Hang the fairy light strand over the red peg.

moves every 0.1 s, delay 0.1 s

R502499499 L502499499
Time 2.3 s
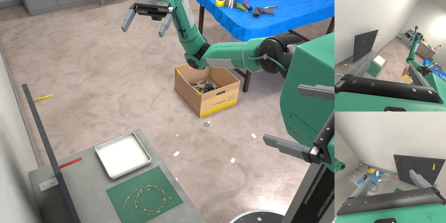C543 R485609450465536414409508540110e537673520 L553592346438536569563470572110e595653262

R501507496501501499500
R501520491502502498500
R500533486503504496500
R499542483504506494500
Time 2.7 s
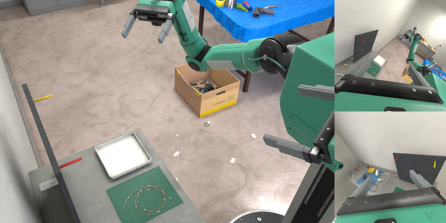C543 R484615448464538415410509542110e538676520 L553592346438536569562470572110e595653262

R499548481506507492500
R499552479507508491491
R499553479508510491500
R500553480508511490489
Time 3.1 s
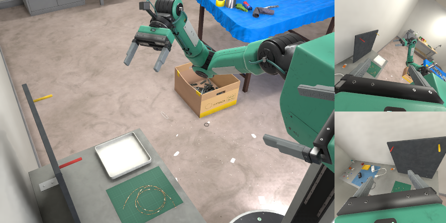C543 R483633441461548421415515551101e545683518 L553592346438536569562469572110e595653262

R501551480508511489500
R501552479509511488490
R501551480509511488500
R502550481509511488490
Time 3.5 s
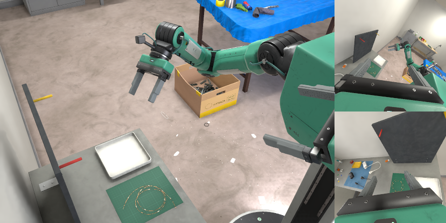C543 R482658431458565437430521568080e549684520 L553592346438536569562470572110e595653262

R503549481510512488500
R503547481510512488490
R503546481509512488500e479499486
R504546481509511488490e479509478
